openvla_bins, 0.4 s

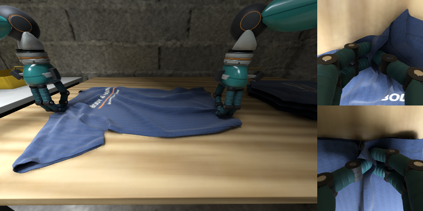R 207 19 354, -1 89 47, 1 47 -89, 0, tips 0 -6 141, 12 8 145, -12 7 145. L -347 8 372, 0 88 47, 0 -47 88, 0, tips 0 11 146, 12 -5 147, -12 -5 146. Base. Head 0 28. Camera 200, 0 -88 -47

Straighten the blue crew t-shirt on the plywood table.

132 117 126 130 128 128 0 128 128 128 128 128 128 128 128 128 128 117 123 128 128 128 0 128 128 128 128 128 128 128 128 128 128 128 128 128 128
